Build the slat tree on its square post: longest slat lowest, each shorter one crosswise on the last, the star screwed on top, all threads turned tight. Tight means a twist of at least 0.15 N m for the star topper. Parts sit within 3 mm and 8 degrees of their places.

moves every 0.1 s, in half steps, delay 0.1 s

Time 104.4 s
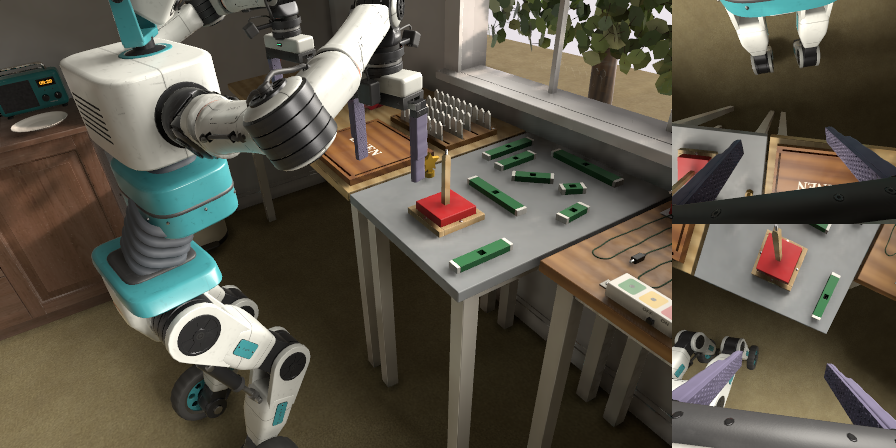C534 R508604448500600500567500425128e478551381 L461604531500600500433500575128e406546582

hold
B501500498
B502500494
B503500487
B505500480
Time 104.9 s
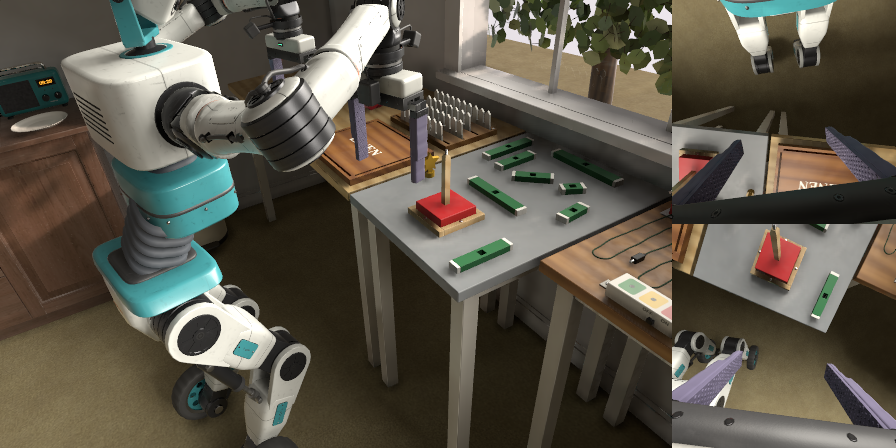C534 R508604447500600500566500425128e477551380 L462604531500600500434500575128e407546582

B508500473
B510500467
R501500498 B511499461
R499500497 L501500498 B512499456
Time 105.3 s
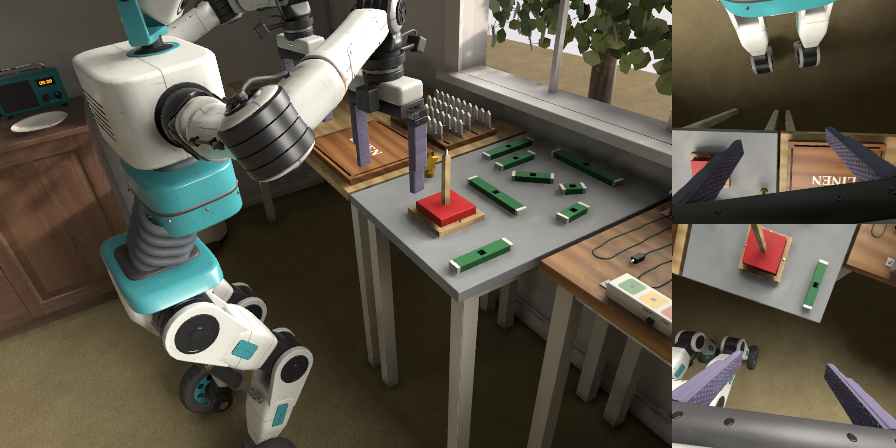C534 R507604438500600500559500419128e472551375 L469604526500600500441500581128e418546582

B514499450
B516500444
B517499440
B518499436
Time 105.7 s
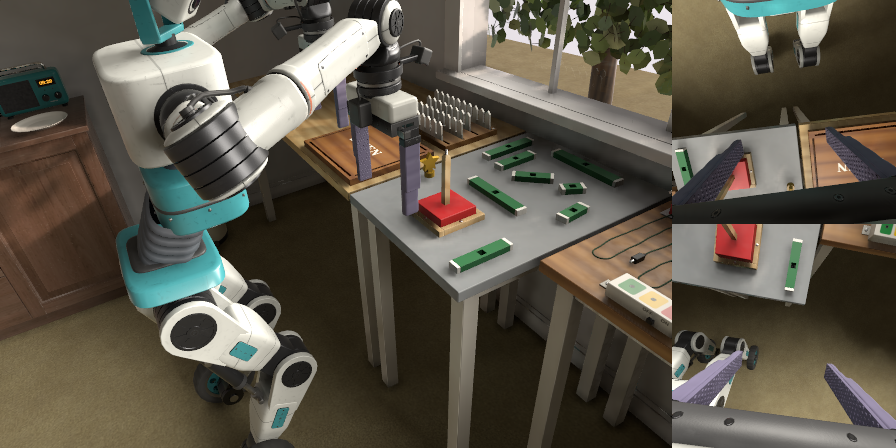C534 R504604423500600500545500411128e460551367 L481604516500600500455500589128e438546579

B519499431
R498500499 B521499427
R498500499 B522498424
L501500498 B522498422
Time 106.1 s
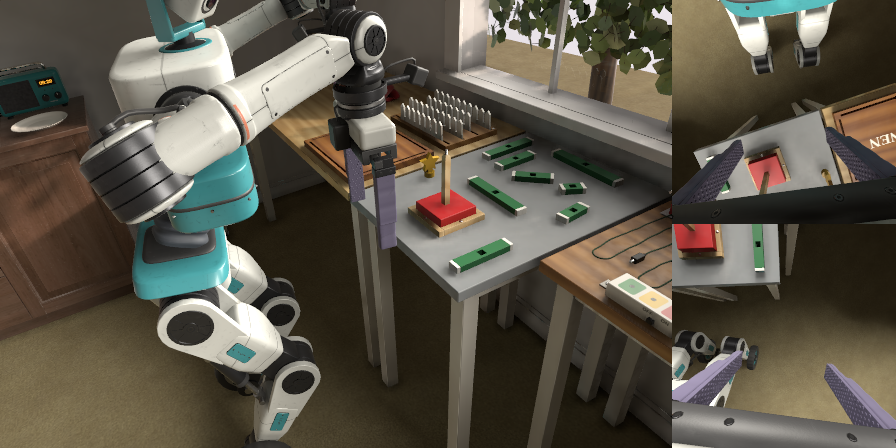C534 R497603404500600500525500403128e442551359 L493604499500600500475500597128e465546571

L499500497 B522498420
B523498418
B524498416
B524499416
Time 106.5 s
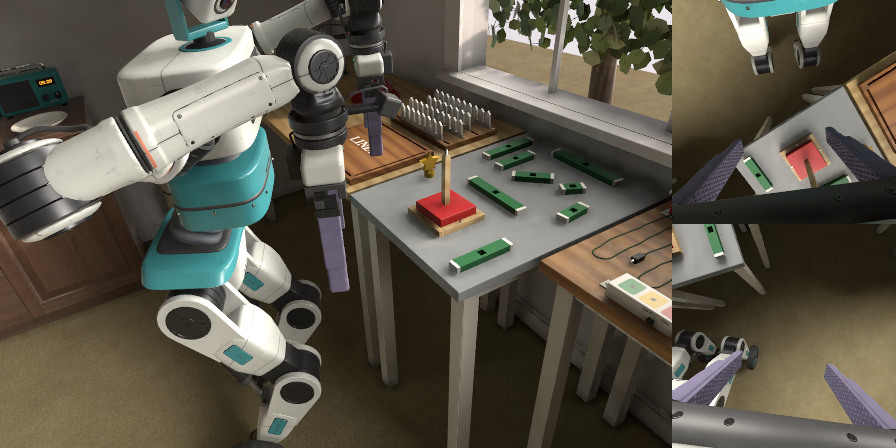C534 R483603384500600500501500400128e419551354 L503604477500600500499500600128e493546554

B523499416
B523498416
B523498417
B523498419
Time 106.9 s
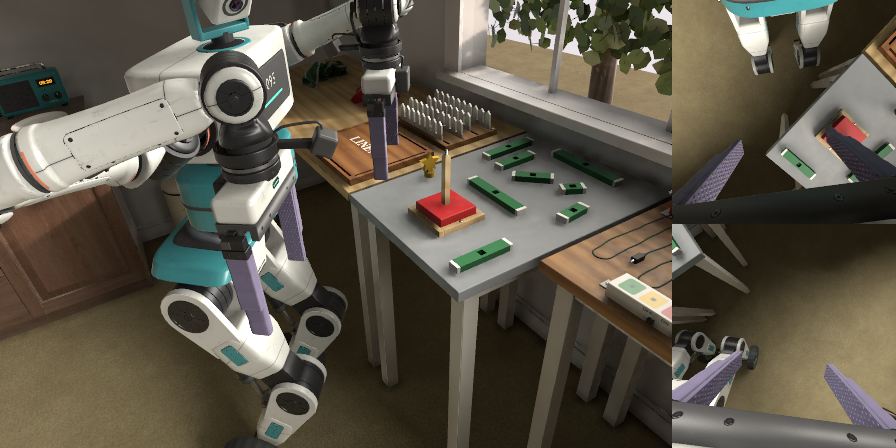C534 R464603368500600500475500403128e395551355 L508604453500600500525500597128e517546530

B523498421
B522499423
B521499426
B520499429
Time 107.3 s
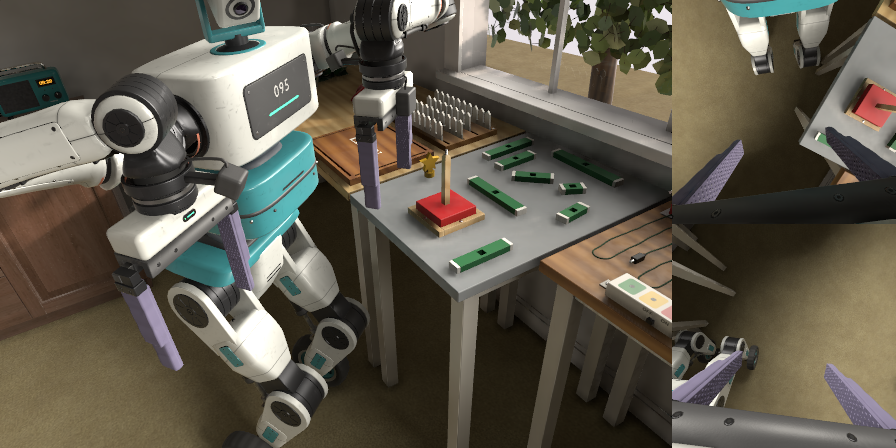C534 R444604357500600500453500412128e373551362 L507604429500600500547500588128e534546501

B519498433
B517499438
B516499443
B515499447
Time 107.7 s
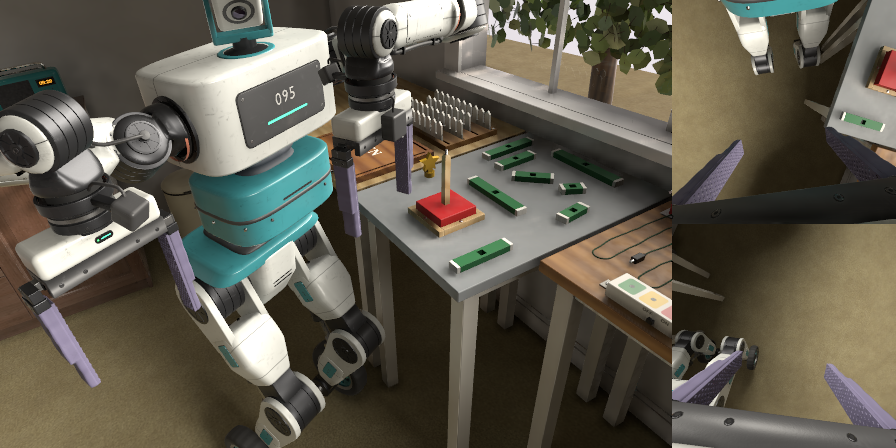C534 R425604352500600500436500423128e356551371 L501604411500600500564500577128e543546475

L502500501 B513499452
R501500498 B512500458
B510500465
B508500471
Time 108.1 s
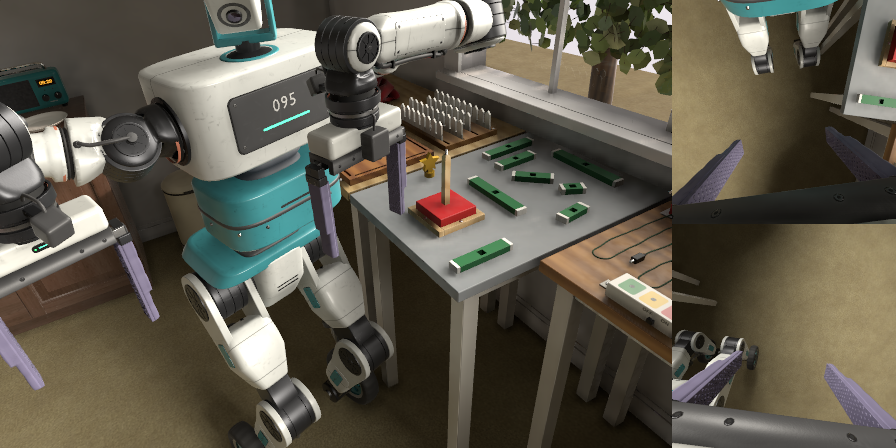C534 R412603351500600500426500433128e345551380 L495604399500600500574500567128e545546455

B506500477
B505500483
R502500501 L502500501 B503500490
hold
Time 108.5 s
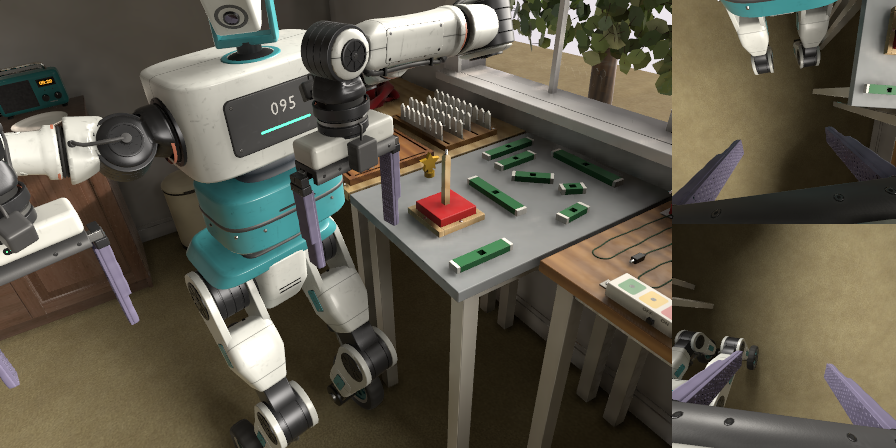C534 R406603351500600500422500438128e341551385 L492604393500600500578500562128e546546445

hold
L502500504500500500460
L514504515500494500460
L531510533500488500460
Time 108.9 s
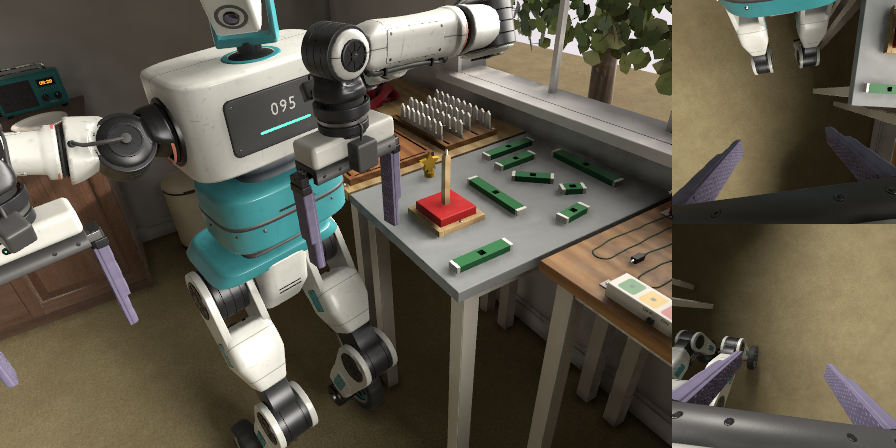C534 R406604351500600500422500438128e340551385 L492604394500600500578500562128e546546445

L552516555500478500460
L568520571500470500460
L577522582500464500460
L583524588502458501460
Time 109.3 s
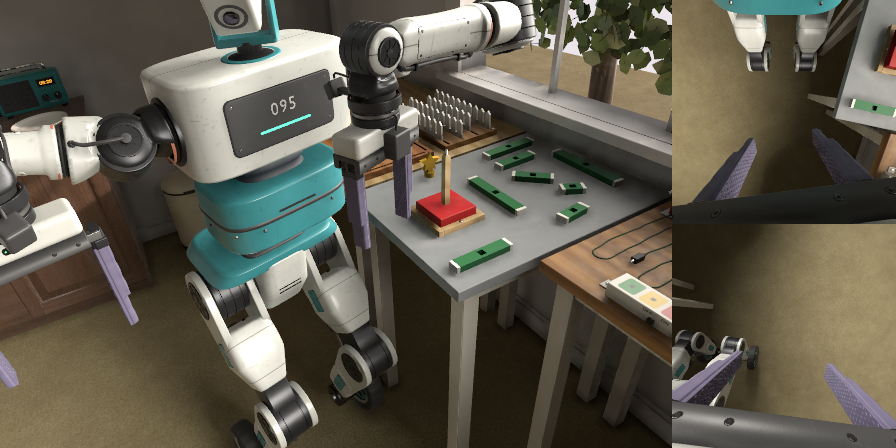C534 R406604351500600500422500438128e340551385 L504607407500600499565501576076e557548456

L585524592503454499477e559514613
L585524592503452499500e548514620
L585524592503448499500e538522625
L585524592503446499500e528528633
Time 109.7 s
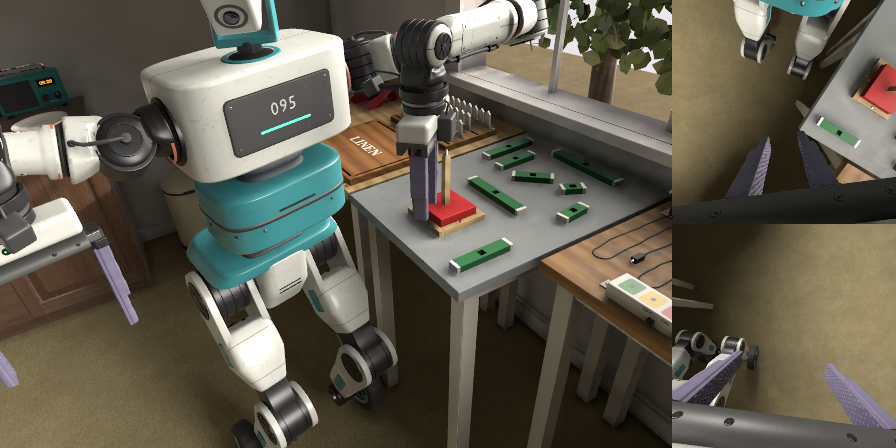C534 R406603351500600500422500438128e340551385 L523613426500600499535501594043e570552480

L585524592501444498500e514530636
L586524590501442498500e501536634
L586526590503442499500e487538632
L585526592503440499500
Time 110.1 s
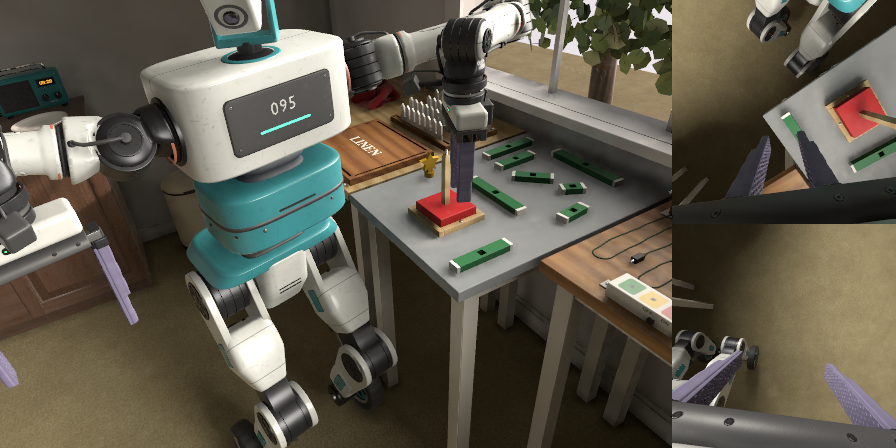C534 R406603351500600500422500438128e340551385 L539618444500600499498501600043e574559510

L586524590501440498500
L585524592501440498500
L586524590501438498500
L586524590501438498500
